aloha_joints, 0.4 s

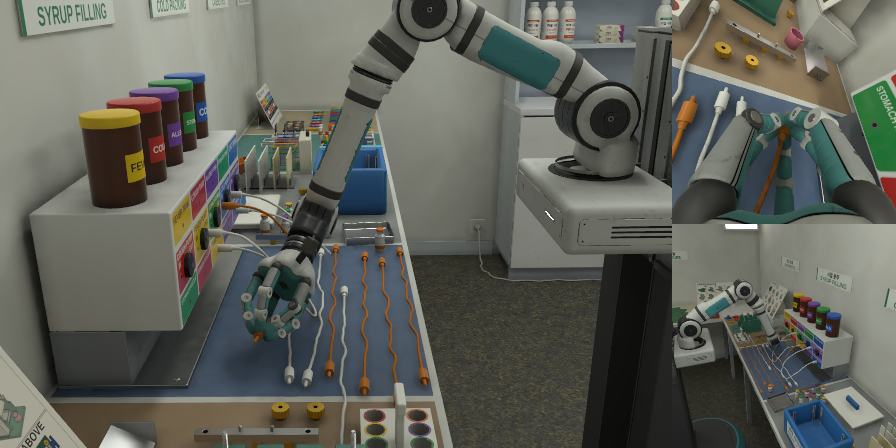R joints -3 53 104 99 56 -46, 636 230 866, 31 83 -47, 84 -47 -28, 9, tips 0 -11 146, 11 -4 145, 8 10 146, -7 11 146, -11 -5 146. Torso joints 697. Base. Camera 496 1192 1375, 2 -94 -33, -100 -2 -2
[-0.044, 0.930, 1.815, 1.736, 0.969, -0.806, 0.06, 0.000, -0.011, 0.146, 0.011, -0.004, 0.145, 0.008, 0.010, 0.146, -0.007, 0.011, 0.146, -0.011, -0.005, 0.146, 0.697, 0.000, 0.000, 0.000]

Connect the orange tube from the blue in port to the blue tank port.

[0.000, 0.827, 2.024, 1.737, 0.974, -0.817, 0.00, 0.000, 0.006, 0.135, -0.009, 0.003, 0.131, -0.008, -0.010, 0.127, 0.006, -0.011, 0.129, 0.012, 0.004, 0.130, 0.697, 0.000, 0.000, 0.000]
